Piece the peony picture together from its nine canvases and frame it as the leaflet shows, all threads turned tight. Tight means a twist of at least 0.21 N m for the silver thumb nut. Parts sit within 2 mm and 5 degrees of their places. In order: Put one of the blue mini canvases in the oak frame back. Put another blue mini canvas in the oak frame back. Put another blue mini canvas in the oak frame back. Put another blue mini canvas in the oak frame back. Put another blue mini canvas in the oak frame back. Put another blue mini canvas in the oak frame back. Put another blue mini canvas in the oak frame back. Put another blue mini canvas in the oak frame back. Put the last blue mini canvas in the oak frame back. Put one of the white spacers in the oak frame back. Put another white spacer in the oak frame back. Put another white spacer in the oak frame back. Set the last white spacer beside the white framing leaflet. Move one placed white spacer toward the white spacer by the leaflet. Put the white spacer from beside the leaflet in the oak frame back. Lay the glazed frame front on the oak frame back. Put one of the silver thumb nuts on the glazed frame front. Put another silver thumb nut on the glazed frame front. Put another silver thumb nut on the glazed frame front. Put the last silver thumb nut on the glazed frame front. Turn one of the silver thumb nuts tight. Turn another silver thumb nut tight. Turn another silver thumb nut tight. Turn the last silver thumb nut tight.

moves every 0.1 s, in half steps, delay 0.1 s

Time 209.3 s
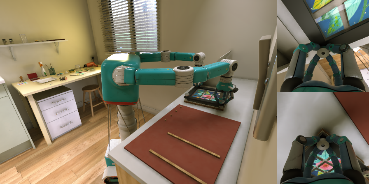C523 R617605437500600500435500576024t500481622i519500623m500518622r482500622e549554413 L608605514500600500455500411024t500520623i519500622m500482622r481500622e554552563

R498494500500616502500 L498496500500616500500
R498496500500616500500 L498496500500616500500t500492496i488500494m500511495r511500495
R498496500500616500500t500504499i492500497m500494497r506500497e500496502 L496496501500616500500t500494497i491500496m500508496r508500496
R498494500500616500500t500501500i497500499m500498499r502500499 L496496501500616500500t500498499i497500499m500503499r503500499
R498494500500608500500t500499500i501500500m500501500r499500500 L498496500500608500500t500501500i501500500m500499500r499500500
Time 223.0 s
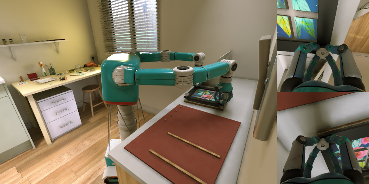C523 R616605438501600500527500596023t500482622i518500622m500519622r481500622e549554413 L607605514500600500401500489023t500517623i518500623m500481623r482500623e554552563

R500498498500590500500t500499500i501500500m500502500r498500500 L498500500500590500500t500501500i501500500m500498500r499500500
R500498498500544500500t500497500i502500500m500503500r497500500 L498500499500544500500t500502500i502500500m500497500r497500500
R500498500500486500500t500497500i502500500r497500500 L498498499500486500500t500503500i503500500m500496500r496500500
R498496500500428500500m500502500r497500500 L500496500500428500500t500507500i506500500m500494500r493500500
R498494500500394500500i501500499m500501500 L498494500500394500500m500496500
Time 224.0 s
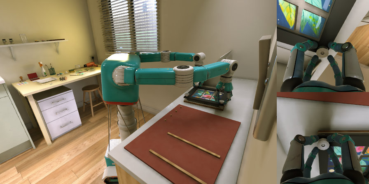C523 R617605437500600500478500598031t500478622i522500622m500523622r476500622e549553413 L607605514500600500418500443038t500526623i526500624m500474623r474500624e554553563

R498496499500384498500m500502500r499500500 L498496499500384500500
R498498500500386498500t500499500i501500500r499500500e500496498 L498496499500384500500
R500498500500384500500t500508500i495500500m500495500r507500500 L498498500500384498500t500491500i491500500m500509500r507500500
R498498500500384500500t500510500m500490500r510500500 L498500500500386498500t500489500i489500500m500511500
R498500500500410500500t500505500i495500500r505500500 L498500500500410500500t500494500i494500500m500505500
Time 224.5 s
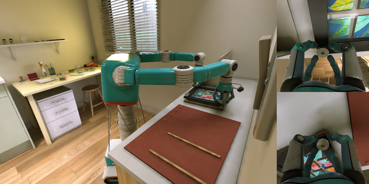C523 R617605437500600500407500536036t500475623i525500623m500525623r475500623e549553413 L607605514500600500503500400038t500526623i526500624m500474623r474500624e554553563

R498498499500456500500i495500500m500495500r506500500 L498498500500456500500t500499499i494500499m500506499r507500499
Ri495500500m500500499r501500499 Lt500495498i493500497m500507497r507500497
Rt500503499i498500499m500497499r503500499 Lt500490495i486500493m500513494r512500494
Rt500507497i493500496m500490496r509500496 Lt500486494i481500490m500517491r516500491
Rt500511495i488500493m500484493r516500492
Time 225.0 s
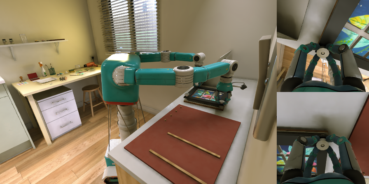C523 R617605437499600500401499484026t500480624i519500624m500520624r480500624e549554413 L607605514500600500552500415024t500519624i519500624m500481624r481500624e554553563

R498498500500508500500t500509496i489500495m500486494r514500494 L498496500500508500500i483500491
R498496500500550500500i490500496 L498496500500548500500
R498496500500594498500e499496496 L498496500500592500500t500490495i485500493m500514493r513500494
R498496500500612498500 L498496500500612500500
R500496500500614500500 L498496500500616500500t500489495
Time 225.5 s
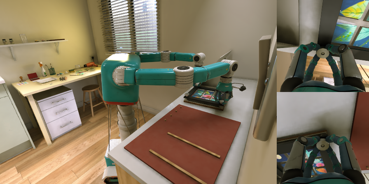C523 R617606437499600500401499510023t500482623i518500623m500518623r481500623e549554413 L607605514500600500529500404023t500518623i518500623m500482623r482500623e555553563

R500496500500616500500 L500496500500616500500r512500494
R500496500500616500500t500509496i489500495m500486493r514500494e498496500 L500496500500616502500
R500496500500616500500t500510496i487500494m500484493r515500493 L498494500500616500500
R500496500500616500500t500509496i489500495m500486494r513500494 L498494500500616500500
R500496500500616500500t500510496i487500494m500484493r515500493 L498494500500616500500
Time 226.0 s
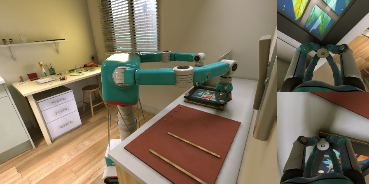C523 R617606437500600500473500596023t500482623i518500623m500518623r482500623e549553413 L608605514500600500421500439023t500518623i518500623m500482623r482500623e555553563

R500496500500616500500t500508496i489500495m500487494r512500494 L498494499502616500500t500492496i489500495m500511495r509500496
R498496500500616500500t500503499i496500499m500496499r504500499e503496503 L498494500500616500500t500497499i496500499m500504499r503500499
R498496500500608500500t500499500i501500500m500501500r499500500 L498494500500606500500t500501500i501500500m500499500r499500500
R500496498500566500500t500498500i502500500m500502500r498500500 L498494500500566500500t500502500i502500500m500498500r498500500
R500498498500516500500t500497500i503500500m500503500r497500500 L498496500500516500500t500503499i503500499m500497499r497500499
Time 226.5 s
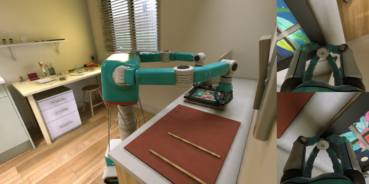C523 R617606438500600500572500569025t500481623i519500623m500519624r481500624e549553413 L608605514500600500408500540025t500519624i520500624m500481624r481500623e554552563

R498496500500456500500t500496500i504500500m500504500r496500500 L498496499500456500500t500504500i504500500m500496500r496500500
R498494500500408500500t500495500i506500500m500506500r495500500 L498496500500408500500t500505500i505500500m500495500r495500500
R498494500500386500500i504500500 L498494500500388500500i504500500
R498494500500384498500e499498496 L500494500500384500500r497500500
R498496500500384498500 L498496500500382500500
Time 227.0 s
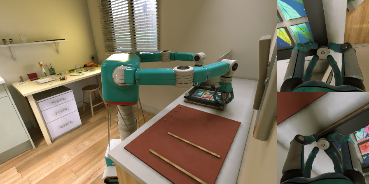C523 R617605437500600500543501590035t500476623i524500623m500524624r476500623e549554414 L608605514499600500400499505034t500524623i524500624m500476623r477500623e554552563

R498496500500384500500r499500500 L498498499500384500500
R498496500500384500500e500496500 L498498500500386500500
R498496500500384498500 L498498500500384498500
R498496500500384498500 L498498500500384498500
R498500500500386500500t500505500i495500500m500494500r505500500 L498498500500386500500t500496500i495500500m500505500r504500500
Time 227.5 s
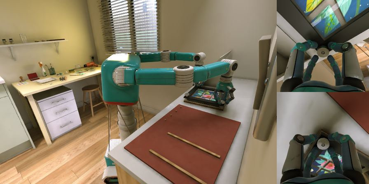C523 R617605437501600500430501572038t500474623i526500623m500526624r474500623e549553413 L608605514500600500460500408037t500526623i526500623m500475623r474500623e554552563

R498500500500384500500t500509500i491500500m500490500r509500500 L498500500500384500500t500489500i489500500m500511500r511500500
R498500500500392500500t500505499i493500498m500493498r507500498e498498500 L498500500500392500500t500496499i494500498m500506498r505500499
R498498499500432500500t500503499i497500499m500496499r504500499 L498498500500432500500t500498500i497500500m500503500r502500500
Rt500502499i498500499m500496499r503500499 L498496500500476500500t500497499i497500499m500504499r503500499
Rt500507498i492500498m500490497r509500497 Lt500492498i491500497m500510497r510500497
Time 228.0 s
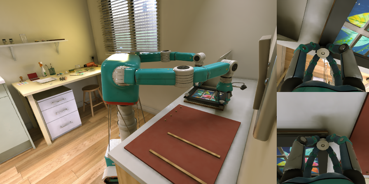C523 R617606437500600500401500486026t500480623i520500623m500520623r480500623e549554413 L608605514500600500551500414027t500520623i520500623m500480623r479500623e554552563

R498496500t500510496i488500495m500486494r513500494 Lt500488495i484500493m500516493r516500493
R498496500500508498500 L498498499500508500500t500487494i483500492m500518491r517500492
R498496500500548500500 L498498500500548500500
R498496500500592500500r512500495 L498496500500592500500t500490496i487500494m500515493r514500494
R498496500500612500500i489500495m500487494 L498496500500612500500t500492496i489500495m500512494r511500495
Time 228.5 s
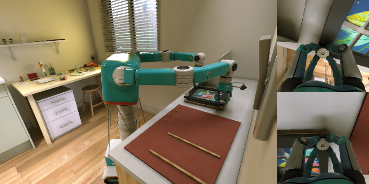C523 R617606437500600500400500500023t500482623i518500623m500518623r481500623e549554413 L608605514500600500538500408023t500518623i518500623m500482623r481500623e554552563

R498496500500616500500r513500495e503496503 L498496500500616498500
R498496500500616500500t500509496i488500495m500486494r513500494 L498496500500616500500t500491496
R498496500500616500500 L498496500500616500500
R500496500500616502500r513500494 L498496500500616500500
R500494500500616502500t500510496i487500494m500485493r514500494e501496506 L498496500500616500500
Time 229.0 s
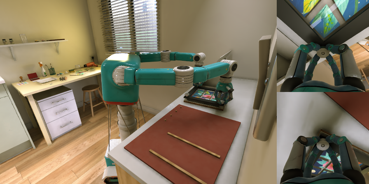C523 R617606437500600500453500588023t500482623i518500623m500518623r482500623e549554413 L608605514500600500436500423023t500518623i518500623m500482623r481500623e554552563

R498494500500616500500 L498496500500616500500
R498494500500616500500t500508496i489500495m500488494r511500495 L498496500500616500500t500493497i492500496m500509496r509500496
R498494500500616500500t500503499i496500499m500496499r504500499 L498496500500616500500t500498499i497500499m500503499r503500499
R498494500500608500500t500499500i501500500m500501500r499500500 L498496500500608500500t500501500i501500500m500499500r499500500
R500496500500566500500t500498500i502500500m500502500r498500500 L498496500500566500500t500502500i502500500m500498500r498500500
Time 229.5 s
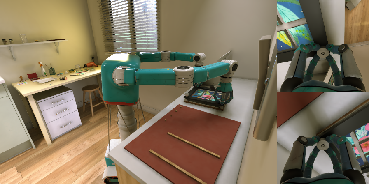C523 R617606438500600500558500582024t500481623i519500623m500519623r481500623e549554413 L607605514499600500402499522024t500519623i518500623m500481623r481500623e554552563

R500496500500516500500t500497499i503500499m500503499r497500499 L498498500500516500500t500503500i503500500m500497500r497500500
R498494500500456500500t500496500i504500500m500504500r496500500e500492502 L498496500500456500500t500504500i504500500m500496500r496500500
R498494499500408500500t500495500i505500500m500506500r495500500 L498494500500408500500t500505500i505500500m500495500r495500500
R498494499500388500500 L498494500500388500500e500506502
R498496499500384500500t500498500m500503500 L498496499500384500500
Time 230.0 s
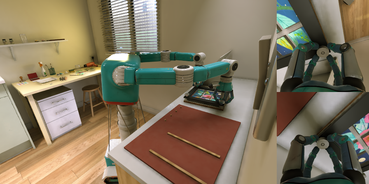C523 R617605437500600500553500585033t500476623i523500623m500523623r477500623e549553414 L607605514499600500401499516033t500524623i523500623m500477623r477500623e554552563

R498496500500382498500 L498496499500384500500
R498496500500384498500r499500500e500496498 L498494500500384498500
R498496500500384500500 L498496500500384498500
R499496502500384500500 L498498500500384500500
R498500500500384500500 L498498500500382500500
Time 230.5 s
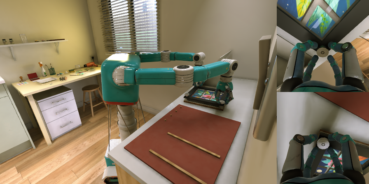C523 R617604437500600499448500585038t500474623i526500623m500526623r475500623e549553413 L607605514500600499440500420038t500526623i525500623m500475623r474500623e555552564

R498498499500384498500t500504500i496500500m500495500r504500500 L498498500500384500500t500495500i495500500m500505500r504500500
R498498500500384498500t500511500i489500500m500489500r511500500e499496496 L498498500500384500500t500491500i491500500m500509500r509500500
R498500500500392500500t500504499i495500498m500494498r506500498 L498500500500392500500t500495498i494500498m500507498r506500498
R498498500500434500500t500502500i498500500m500497500r503500500 L498500500500434498500t500497500i497500500m500503500r503500500
R498498500500476500500t500502499i498500499m500497499r502500499 L498498500500476498500r505500500
